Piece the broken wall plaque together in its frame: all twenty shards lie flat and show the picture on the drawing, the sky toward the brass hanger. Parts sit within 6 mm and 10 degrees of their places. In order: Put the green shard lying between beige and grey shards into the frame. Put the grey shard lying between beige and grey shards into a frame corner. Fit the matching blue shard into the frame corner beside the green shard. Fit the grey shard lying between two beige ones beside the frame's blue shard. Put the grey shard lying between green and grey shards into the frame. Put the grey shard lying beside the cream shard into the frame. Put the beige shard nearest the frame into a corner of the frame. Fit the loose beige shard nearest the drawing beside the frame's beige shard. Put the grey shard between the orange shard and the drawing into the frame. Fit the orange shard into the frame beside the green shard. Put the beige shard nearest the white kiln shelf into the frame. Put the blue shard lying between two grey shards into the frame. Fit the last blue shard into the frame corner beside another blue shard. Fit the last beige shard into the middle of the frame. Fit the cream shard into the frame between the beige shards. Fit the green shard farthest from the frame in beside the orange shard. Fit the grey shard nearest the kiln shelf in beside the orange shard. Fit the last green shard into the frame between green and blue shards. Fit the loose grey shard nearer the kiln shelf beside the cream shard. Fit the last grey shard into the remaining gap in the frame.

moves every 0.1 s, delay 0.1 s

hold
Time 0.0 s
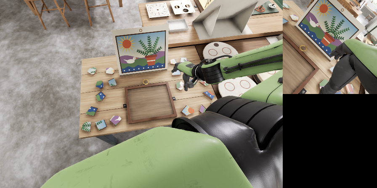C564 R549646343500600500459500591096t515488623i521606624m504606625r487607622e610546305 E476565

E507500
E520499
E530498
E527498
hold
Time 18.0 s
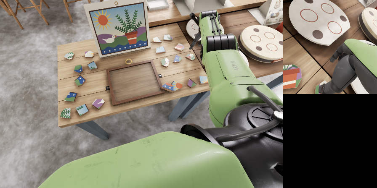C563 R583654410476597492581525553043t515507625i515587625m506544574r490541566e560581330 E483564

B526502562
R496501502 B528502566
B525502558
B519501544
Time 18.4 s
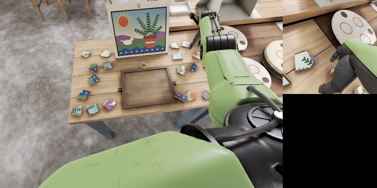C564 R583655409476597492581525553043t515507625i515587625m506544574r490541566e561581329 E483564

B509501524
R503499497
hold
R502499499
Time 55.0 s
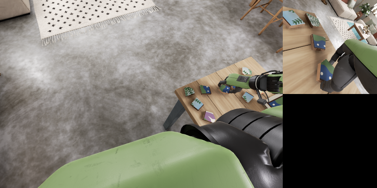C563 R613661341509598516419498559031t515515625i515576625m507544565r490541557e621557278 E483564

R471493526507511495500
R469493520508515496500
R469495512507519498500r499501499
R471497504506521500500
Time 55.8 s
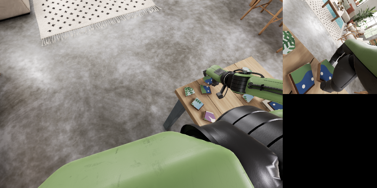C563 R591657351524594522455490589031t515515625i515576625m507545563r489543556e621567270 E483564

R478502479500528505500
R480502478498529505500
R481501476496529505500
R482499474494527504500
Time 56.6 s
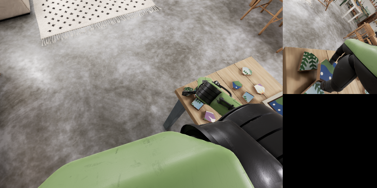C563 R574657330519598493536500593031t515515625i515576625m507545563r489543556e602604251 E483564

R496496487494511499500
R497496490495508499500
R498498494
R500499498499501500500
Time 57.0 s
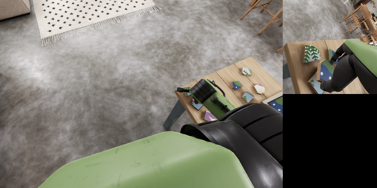C563 R573655324518597483548506587031t515515625i515576625m507545563r489543556e598608252 E483564

hold
R500500500
hold
hold
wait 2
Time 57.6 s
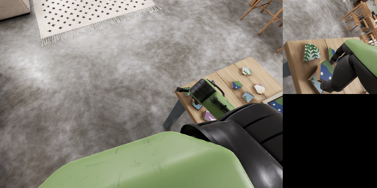C563 R573655324518597482549507587031t515515625i515576625m507545563r489543556e598609252 E483564

hold
B500500498
B499500490
B497500478
R501499499 B495500465
B493500454
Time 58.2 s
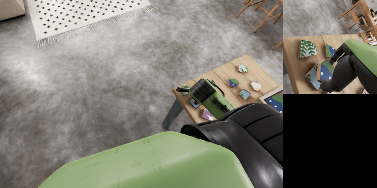C564 R573655324518597482549507587031t515515625i515576625m507545563r489543556e598609251 E483564

R501500498 B492500444
B491501436
R500500499500501500500 B490501428
B489501424
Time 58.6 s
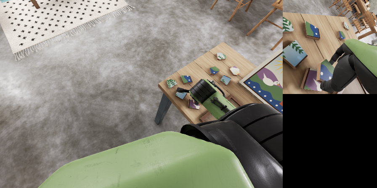C563 R573655323518597482549506587031t515515625i515576625m507545563r489543556e597608254 E483564

B489501421
R500499500 B488501418
B488501418
B489501421
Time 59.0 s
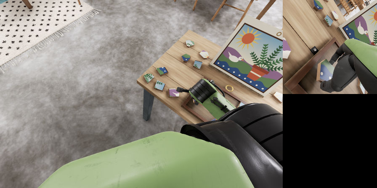C563 R573655323518597482550507586031t515515625i515576625m507545563r489543556e597608255 E483564

B490501426
B490501431
B491501439
B493500448
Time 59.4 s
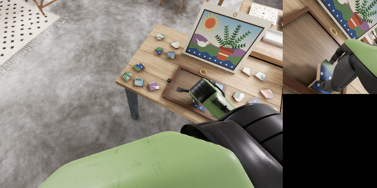C563 R573655323518597482550506586031t515515625i515576625m507545563r489543556e597608254 E483564

B494500458
Rt502513498 B495500469
B497500481
R499499500500499500500 B499500492
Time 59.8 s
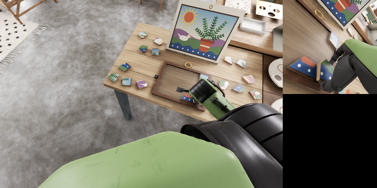C563 R573655323518597482550506586031t515515625i515576625m507545563r489543556e598608252 E483564

R499500501
hold
hold
hold
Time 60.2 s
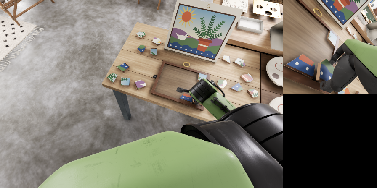C563 R573655323518597483549506587031t516515624i515576625m507545563r489543556e598608251 E483564

R503503506500499499500t500512499
R505506511
R504507509
R502506504
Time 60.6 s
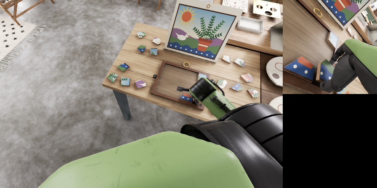C563 R574657326519597482549506587031t516514625i515576625m507545563r489543556e597609253 E483564

R500505500
R500505499500500501500
R500505499
R500505500
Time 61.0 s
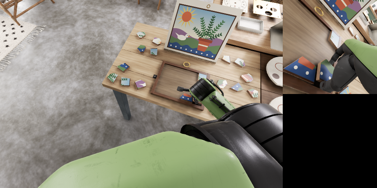C563 R575660327518597482548507587031t516514625i515576625m507545563r489543556e597609252 E483564

R499503500499500500500
R499501499
Rt499513498
hold
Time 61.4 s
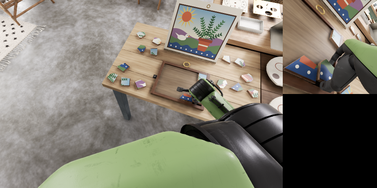C563 R574660326518597481549508587031t516514625i515576625m507545563r489543556e596610252 E483564

hold
R500500499
hold
R499499498
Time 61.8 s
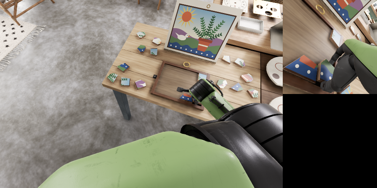C563 R574660326518597481548508587031t514515624i515576625m507545563r489543556e596610252 E483564

R499499498501501501500
R499500498
R499500497500500500500
hold
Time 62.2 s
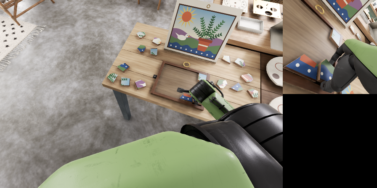C563 R574660325517597482549508587031t514515624i515576625m507545563r489543556e597609251 E483564

R499500498
R500500499500500500500
R500500499
hold
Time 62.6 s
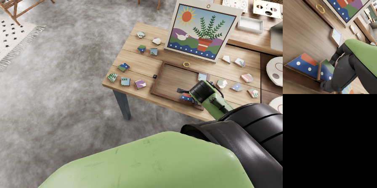C563 R574660325517597482549508587031t515515624i515576625m507545563r489543556e597609251 E483564

hold
Rt502512499
hold
R500500499
hold
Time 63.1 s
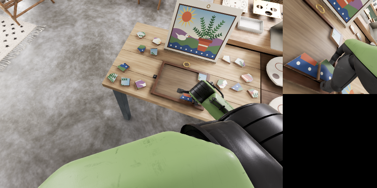C563 R574660325517597482549508587031t515514625i515576625m507545563r489543556e597609251 E483564

hold
Rt500513498
hold
hold
R499501500
